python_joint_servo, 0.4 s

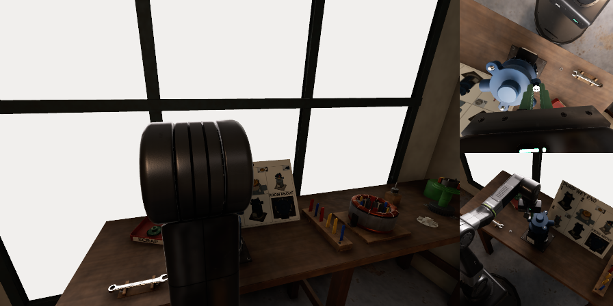R joints -8 14 79 0 87 150, 475 -5 983, 0 0 -100, -62 79 0, 12. Torso joints 264. Base. Camera -77 -9 1350, 95 -9 -30, -10 -100 0
arm.servo_j([-0.142, 0.237, 1.381, 0.005, 1.521, 2.620])
arm.gripper.move(0.012)
torso.move(0.264)
base.move(0.000, 0.000, 0.000)

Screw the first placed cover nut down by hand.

arm.servo_j([-0.142, 0.238, 1.381, 0.002, 1.521, 2.614])
arm.gripper.move(0.027)
